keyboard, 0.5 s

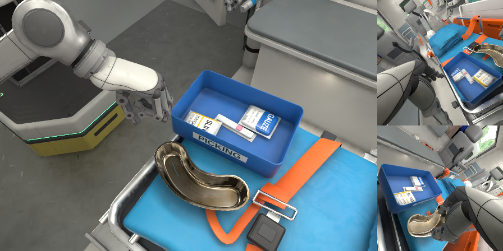R -84 421 303, 8 98 -19, 100 -8 -2, 23, tips 14 22 133, 17 75 135, 7 47 80, -11 44 71. L 41 336 586, 0 100 0, -81 0 58, 104, tips 9 10 133, 25 -112 135, 6 -113 135, -11 -113 131. Camera 1055, -2 83 56, 100 2 0

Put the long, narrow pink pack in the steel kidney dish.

R> d67 f30 w37 k7 q19 l1 x2 thumb 1 10 0 index 0 -4 -1 middle 0 -1 0 ring 1 0 0
